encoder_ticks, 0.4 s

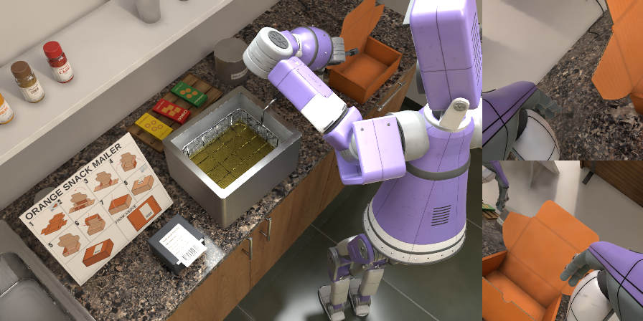R joints 28 37 8 108 75 -76 -30, 473 -241 1111, 30 28 -91, 65 64 41, 73, tips 15 3 125, 21 91 125, 4 91 125, -13 91 122. L joints 129 39 -134 121 58 -61 105, 457 156 1080, -1 0 -100, -97 -22 1, 96, tips 16 12 123, 21 -106 124, 4 -106 126, -13 -107 121. Torso joints 535. Base. Camera -579 611 2234, 54 -11 -83, -21 -98 -1
2366,2464,2136,3280,2899,1181,1706,73,15,3,125,21,91,125,4,91,125,-13,91,122,3515,2488,524,3419,2707,1352,3239,96,16,12,123,21,-106,124,4,-106,126,-13,-107,121,535,0,0,2048

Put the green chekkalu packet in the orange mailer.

2366,2465,2136,3280,2899,1181,1706,73,15,3,125,21,91,125,4,91,125,-13,91,122,3514,2488,524,3420,2707,1352,3240,96,16,12,123,21,-105,124,4,-106,126,-12,-106,122,535,4,37,2014
